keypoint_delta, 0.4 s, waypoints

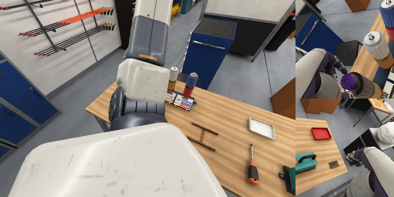R 576 193 -100, 0 100 0, 98 0 19, 96, tips 15 -12 123, 21 106 124, 4 106 125, -13 107 122, -28 104 102. L 59 412 666, 0 100 0, -90 0 -43, 22, tips 15 -21 124, 15 -73 126, 6 -43 74, -10 -40 65, -21 -39 58. Base. Head 79 49. Camera 649, 0 76 65, 100 0 0

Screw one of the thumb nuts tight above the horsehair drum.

R500500500 L501500500514499477482500522t500500500i500501500m500500501r500500501l500500500 B500500500 E499500
